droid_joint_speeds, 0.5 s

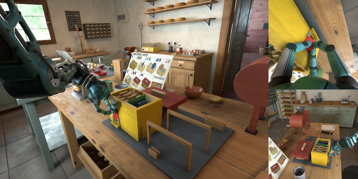R joints -81 24 64 -52 -99 -60, 274 414 101, 32 12 -94, -77 61 -18, 7, tips 0 -15 152, 5 3 152, -13 7 152. Torso joints 810. Base. Camera 247 -202 429, 22 91 -36, 97 -25 -6

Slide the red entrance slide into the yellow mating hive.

[0.00, 0.02, -0.11, 0.01, 0.06, 0.08, 1.00, 0.000, 0.000, 0.000, 0.000, 0.000, 0.000, 0.000, 0.000, 0.000, 0.000, 0.000, 0.000, 0.000]
